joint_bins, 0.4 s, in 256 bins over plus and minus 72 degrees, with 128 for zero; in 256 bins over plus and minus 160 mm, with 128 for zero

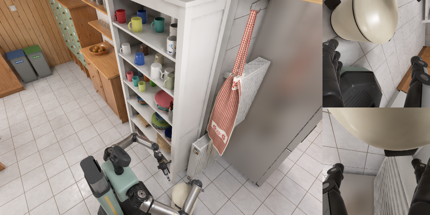R joints 58 57 -57 89 -74 -20 4, 619 -361 404, 33 10 -94, -30 95 0, 126, tips 0 -72 145, 23 98 133, 0 73 146, -23 103 129. L joints 67 24 -72 110 -60 -7 -129, 440 -136 497, -3 -71 -70, -38 -64 66, 126, tips 0 76 145, 23 -74 147, 0 -74 146, -23 -74 146. Torso joints 260. Camera -90 -735 2205, 44 57 -70, 79 -61 -1

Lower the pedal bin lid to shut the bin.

136 135 122 129 127 136 127 255 128 126 128 128 129 128 128 127 128 128 128 128 128 128 128 128 128 128 128 255 128 128 128 128 128 128 128 128 128 128 128 128 127
